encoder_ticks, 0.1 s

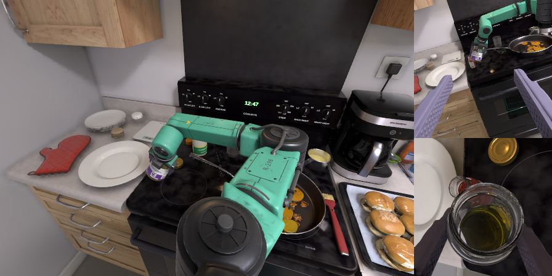R joints 96 122 -102 104 -117 57 97, 319 -588 1023, 35 -44 -83, -86 19 -47, 69. L joints 108 61 -114 88 0 80 -105, 423 82 1297, -27 -95 -18, -94 30 -15, 80. Torso joints 860. Camera 67 -89 1511, 13 -82 -56, -99 -16 0
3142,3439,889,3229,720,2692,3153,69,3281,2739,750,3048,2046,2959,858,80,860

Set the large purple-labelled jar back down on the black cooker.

3099,3451,894,3254,675,2710,3125,59,3281,2739,750,3048,2046,2959,858,80,860
